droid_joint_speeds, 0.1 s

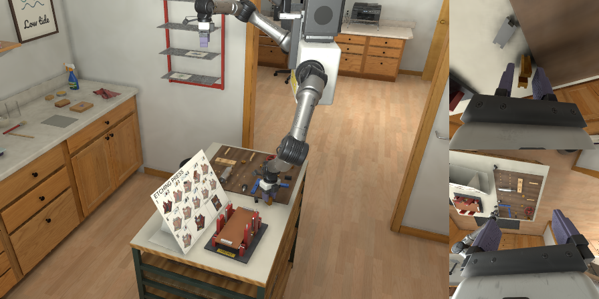R joints 122 21 -99 79 -62 98 -123, 544 -87 699, 0 0 -100, 0 -100 0, 94. L joints 30 61 -102 112 26 -50 26, 195 319 44, 0 -1 -100, -80 -61 1, 35. Torso joints 749. Base. Camera 345 1841 1195, 4 -86 -50, -100 -5 1

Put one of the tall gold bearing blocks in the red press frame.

[0.00, 0.00, 0.00, 0.00, 0.00, 0.00, 0.00, 0.00, 0.00, 0.00, 0.00, 0.00, 0.00, 0.00, 0.00, 0.98, 0.000, 0.000, 0.000, 0.00]
